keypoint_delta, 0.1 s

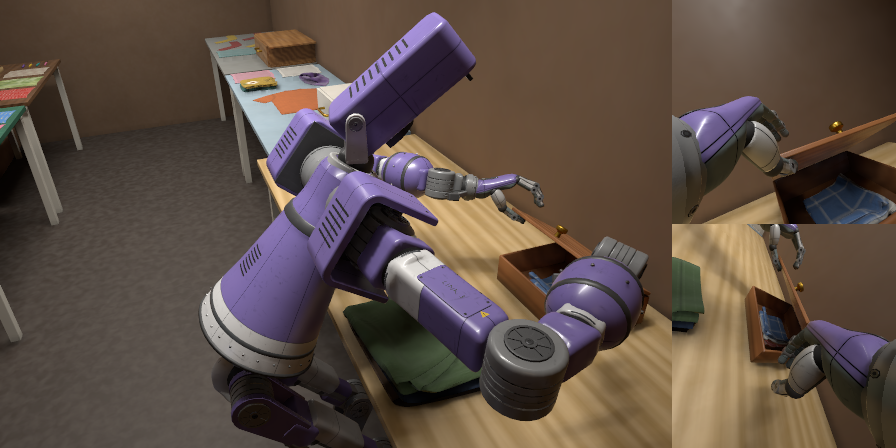R 452 662 792, 13 99 4, 30 -8 95, 28, tips 15 25 124, 21 68 125, 4 69 125, -12 69 122. L 433 614 1119, 68 65 -34, -72 67 -14, 40, tips 15 -20 125, 21 -74 125, 4 -74 125, -13 -75 121. Base. Camera 820, -3 49 87, 100 5 0

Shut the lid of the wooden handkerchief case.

R500500500499500496501500504t500500500i500500500m500501500r500500500 L487509492504500509496503499t500499500i500500500m500500500r500500500 B500500500
